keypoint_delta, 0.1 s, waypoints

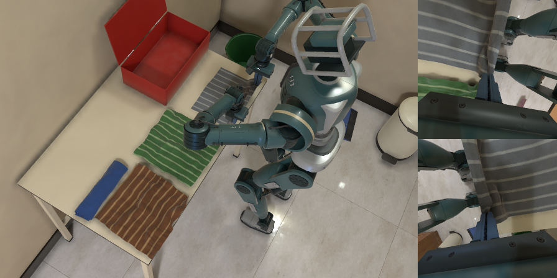R 332 1685 1192, 1 99 -13, -88 7 48, 3. L 221 1683 990, 11 99 6, 87 -6 -49, 2. Base. Camera 1758, 6 88 47, 100 -7 0

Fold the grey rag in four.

R450493528529493485522500489 L451493529531493484523500488 B500500500
